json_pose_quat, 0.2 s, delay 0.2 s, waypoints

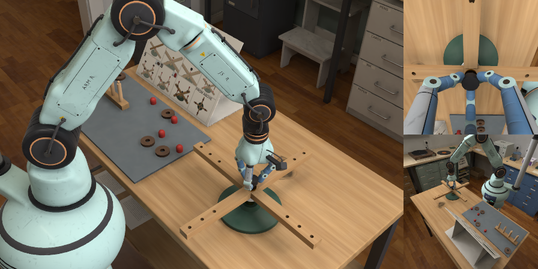R 295 -369 118, 1 0 -100, -71 70 0, 27, tips 0 -22 147, 19 10 146, -19 11 146. Base. Camera -505 -771 1039, 62 43 -65, 57 -82 -1
{"arm": {"position": [0.295, -0.369, 0.118], "rotation": [0.004, -0.385, 0.923, 0.001], "gripper": 0.027, "thumb": [0.000, -0.022, 0.147], "index": [0.019, 0.010, 0.146], "middle": [-0.019, 0.011, 0.146]}, "base": [0.000, 0.000, 0.000]}

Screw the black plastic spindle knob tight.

{"arm": {"position": [0.295, -0.370, 0.118], "rotation": [0.003, -0.417, 0.909, 0.001], "gripper": 0.030, "thumb": [0.000, -0.025, 0.147], "index": [0.021, 0.011, 0.146], "middle": [-0.021, 0.011, 0.146]}}
